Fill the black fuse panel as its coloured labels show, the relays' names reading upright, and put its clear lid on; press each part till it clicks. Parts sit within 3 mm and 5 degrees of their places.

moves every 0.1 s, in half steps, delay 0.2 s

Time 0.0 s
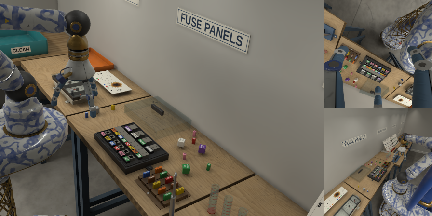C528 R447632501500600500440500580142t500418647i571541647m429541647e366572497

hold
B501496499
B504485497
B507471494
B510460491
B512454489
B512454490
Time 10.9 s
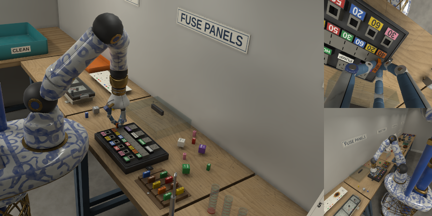C528 R469699583500600501445500583002t500488645i505506644m496506645e466578526

R500512500
R500520500e518516502
R500524498e524522499
R500526500e522524501
R500512500e510512499
R500502500e503504496
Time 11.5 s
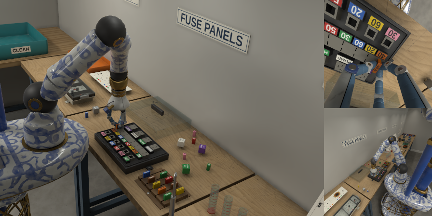C528 R469701583501600501444500583002t500489645i505506644m496506644e468580526

R500500500e500500498
Re502500500
hold
hold
R500500500t500530479i468478467m532478466
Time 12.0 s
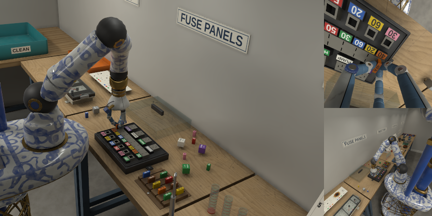C528 R469701583500600501444500583002t500489645i505506644m496506644e469581525

Rt500511494i487491491m513491491
Rt500499500i500500501m500500501
R500500500t500499500i500501500m499501500
R500498500t500499499i501501499m499501499
R500494500t500499500i501500499m499500499
R502474498t500498499i502501499m499500499
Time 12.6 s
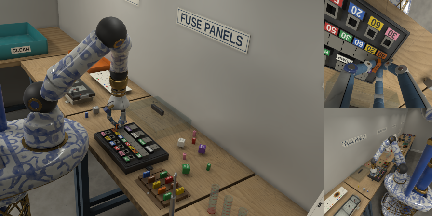C528 R469701583500600501444500583008t500486646i507508646m493508646e469581525

R507454491
R523440467
R538438442t500499501i505501501m494502501
R551452422i506500502m493501502
R560470413t500499502e468492425
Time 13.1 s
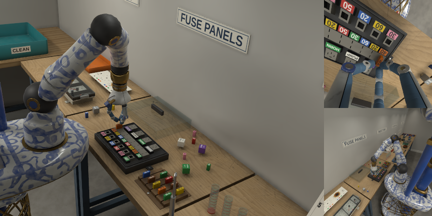C528 R472690578501600501445500583011t500483645i509509644m492508645e462575513

R562486409i504500501m496500501e477502432
R563496405e482510435
R563500405498498500500e488514440
R563500407e489516446
R562500409t500499500
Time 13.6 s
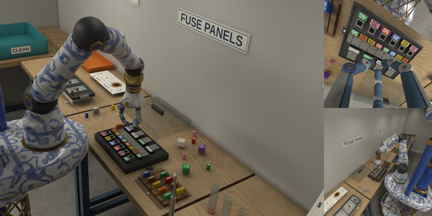C528 R488685555500600501444499583020t500482647i515509646m485509647e456576493

R563500407
R563500407
R563500407
R563502405
R563504407
